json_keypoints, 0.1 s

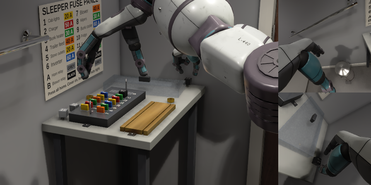R 413 -741 888, -21 -34 -91, 85 -52 0, 24, tips 21 27 153, 22 90 155, 8 54 93. L 681 4 1100, 0 0 -100, -100 0 0, 119, tips 21 13 152, 30 -130 154, 6 -130 154. Base. Camera 625 1117 1408, 0 -95 -31, -100 1 -1
{"right": {"points": [438.9, -699.5, 997.6, 394.5, -729.1, 887.8, 432.4, -752.4, 887.8], "thumb": [21.5, 27.2, 153.2], "index": [22.2, 89.5, 155.0], "middle": [8.4, 54.5, 92.5]}, "left": {"points": [681.0, 4.5, 1220.2, 611.6, 4.5, 1100.2, 750.6, 4.5, 1100.3], "thumb": [21.4, 13.5, 151.9], "index": [30.0, -129.6, 153.6], "middle": [5.8, -130.1, 154.5]}, "base": [0.0, 0.0, 0.000]}

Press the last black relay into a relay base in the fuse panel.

{"right": {"points": [436.7, -699.8, 982.1, 394.9, -731.7, 872.3, 430.0, -751.9, 872.3], "thumb": [21.4, 30.2, 152.7], "index": [22.2, 85.6, 154.5], "middle": [8.3, 54.7, 92.6]}, "left": {"points": [681.1, 4.6, 1220.0, 611.6, 4.6, 1100.0, 750.6, 4.6, 1100.0]}, "base": [0.0, -0.1, 0.000]}
